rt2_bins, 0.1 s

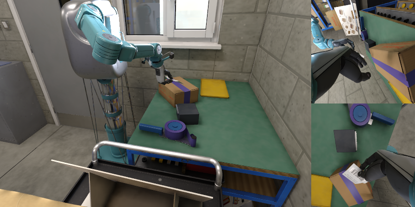R 430 -208 1038, 63 61 -48, -34 -34 -88, 0, tips 15 42 123, 21 51 124, 1 51 124. L 395 40 1025, 87 -11 -47, 14 99 4, 26, tips 15 -26 124, 21 -66 125, 4 -69 125. Base. Camera 334 -1145 1409, 0 87 -49, 100 -2 -3

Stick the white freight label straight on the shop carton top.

0 129 135 129 128 128 142 255 128 128 128 128 128 128 128 128 128 129 130 129 129 133 124 170 128 128 128 128 127 128 128 128 128 128 128 128
